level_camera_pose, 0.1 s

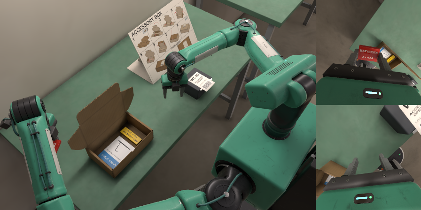R 67 1047 842, -1 100 0, 99 1 13, 66. L -359 853 465, 0 100 0, 17 0 98, 59. Base. Camera 2017, 0 80 60, 100 0 0
R517762461499600500599501513066 L410713366500600500517500598059 B500500500

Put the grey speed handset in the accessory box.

R527762472500600500600500495066 L410713366500600500517500598048
